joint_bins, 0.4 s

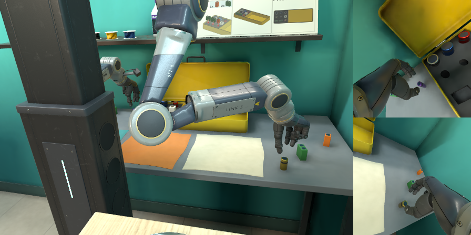R joints 10 -32 57 111 46 -57 -31, 183 -482 81, 5 -3 -100, 82 -57 6, 40, tips 15 19 124, 24 74 126, 7 74 125, -10 40 66, -22 39 59. L joints -19 7 14 95 -4 -63 3, 507 161 81, 5 0 -100, -100 3 -5, 36, tips 15 -22 125, 24 -72 126, 6 -72 126, -10 -40 66, -22 -39 60. Torso joints 600. Base. Camera -551 -370 480, 88 27 -39, 26 -96 -6

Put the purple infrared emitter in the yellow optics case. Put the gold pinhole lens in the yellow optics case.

128 128 127 126 129 130 126 106 128 128 128 128 128 128 128 128 128 128 128 128 128 128 128 128 127 128 127 128 130 129 94 128 128 128 128 129 128 128 128 128 128 128 128 128 128 128 128 128 128 128
